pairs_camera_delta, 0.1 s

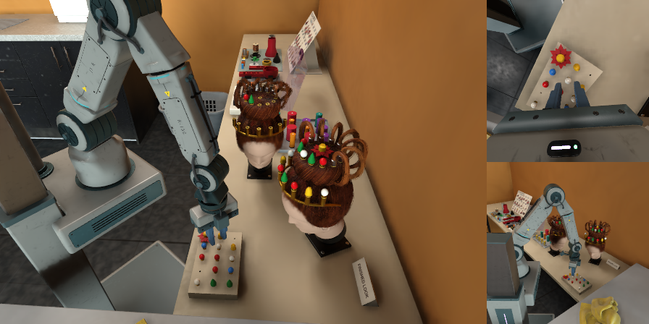R -69 199 822, 3 79 61, 84 -35 42, 24. Base. Camera 674, -2 -79 -61

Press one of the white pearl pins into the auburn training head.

position x=+0 y=-1 z=+0 rotation rx=-0.1 ry=+0.0 rz=+0.0 | base forward=+0 left=+0 turn_left=+0.0
